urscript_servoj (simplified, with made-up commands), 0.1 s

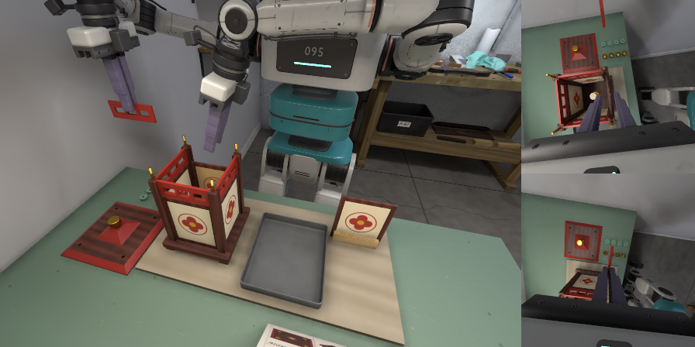R joints 120 63 -96 94 -75 109 117, 437 -372 318, 0 0 -100, -99 -11 0, 5. L joints 115 -2 -100 77 -61 68 -8, 428 -156 260, 3 -30 -95, -99 -11 0, 30. Torso joints 371. Base. Camera 840 122 552, -73 -28 -62, -37 93 1
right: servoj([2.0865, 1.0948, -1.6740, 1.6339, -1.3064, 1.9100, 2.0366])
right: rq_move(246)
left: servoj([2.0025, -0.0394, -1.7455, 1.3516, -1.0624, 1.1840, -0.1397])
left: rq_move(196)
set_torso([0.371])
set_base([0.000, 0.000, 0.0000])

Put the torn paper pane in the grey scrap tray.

right: rq_move(255)
left: servoj([1.9951, -0.0390, -1.7514, 1.3572, -1.0691, 1.1744, -0.1373])
set_base([0.000, 0.000, -0.0002])
